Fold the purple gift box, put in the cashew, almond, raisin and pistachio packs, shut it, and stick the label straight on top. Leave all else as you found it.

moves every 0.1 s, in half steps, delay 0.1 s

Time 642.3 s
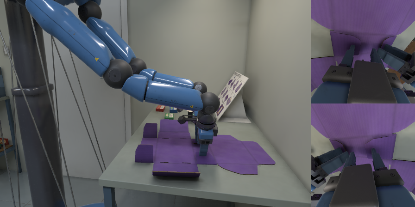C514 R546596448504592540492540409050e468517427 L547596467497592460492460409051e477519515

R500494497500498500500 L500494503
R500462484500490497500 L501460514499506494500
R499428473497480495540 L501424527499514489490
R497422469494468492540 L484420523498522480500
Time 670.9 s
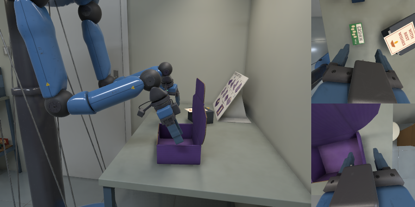C514 R521576428544590495490500400060e417542429 L522576555515591538593500464080e436541535

L493498556502466501500
hold
hold
hold
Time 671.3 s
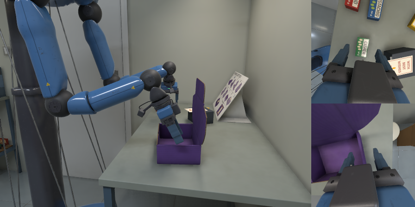C514 R521576428544590495490500400060e417542429 L521576568504591541600500490080e441540537

L500498497500500500500
L500506500500500500497
L503544503500498500500
L502582504498496499500
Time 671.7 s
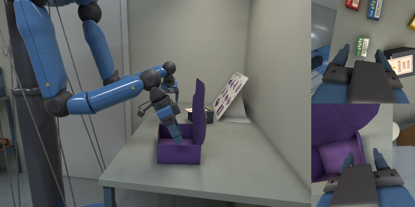C514 R521576427544590495490500400060e417542429 L521576567504591541600500490080e441540537

L500598503
L500594500500500500497
L501566498
L501532498500500497497
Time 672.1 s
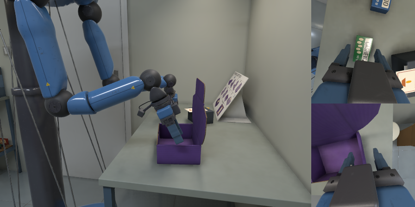C514 R521576428544590495490500400060e417542429 L521595568503591541600501492074e440541537

L500510500
L497502500500500500497
hold
L500498500500500500497
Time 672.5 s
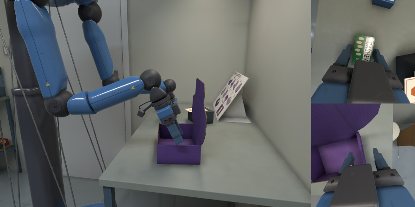C514 R521576428544590495490500400060e417542429 L521600568503591541600500492068e440541537

hold
L500500500500500500497
hold
L500500500500500500497
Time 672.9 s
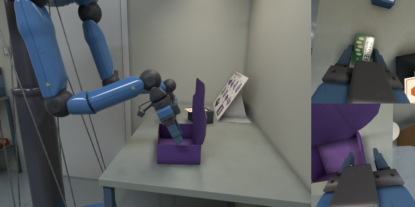C514 R521576428544590495490500400060e417542429 L521600568503591541600500492062e440541537

hold
L500498500500500500497
hold
L500500500500500500497
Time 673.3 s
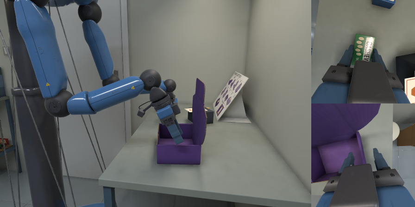C514 R521576428544590495490500400060e417542429 L521600568503591541600500492056e440541537

hold
L500500500500500500497
hold
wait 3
L500456500
